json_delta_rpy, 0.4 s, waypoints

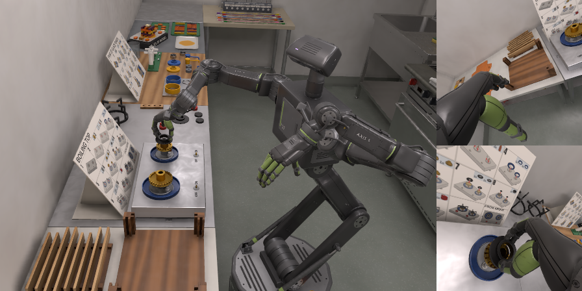R 554 -215 160, -2 -1 -100, 67 -74 0, 40, tips 14 17 124, 24 72 125, 6 73 125, -10 43 56, -22 42 51. L 333 375 353, 0 0 -100, -100 0 0, 96, tips 15 12 123, 21 -106 124, 4 -106 125, -13 -107 122, -28 -104 102. Base. Camera 827 1192 1060, -29 -78 -55, -95 31 5

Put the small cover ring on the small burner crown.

{"right": {"position": {"x": 0.4, "y": -0.4, "z": -4.5}, "rotation": {"roll": 0.0, "pitch": 0.0, "yaw": -0.1}, "grip": 0.27, "thumb": {"thumb_x": 2.0, "thumb_y": 18.0, "thumb_z": -3.0}, "index": {"index_x": -1.0, "index_y": -8.5, "index_z": -1.8}, "middle": {"middle_x": -0.4, "middle_y": -9.0, "middle_z": -2.4}, "ring": {"ring_x": -0.1, "ring_y": 0.3, "ring_z": -0.2}, "little": {"little_x": 0.4, "little_y": 0.0, "little_z": 0.0}}, "left": {"position": {"x": 0.0, "y": 0.2, "z": 0.0}}, "base": {"forward": 0.1, "left": 0.0, "turn_left": 0.0}}
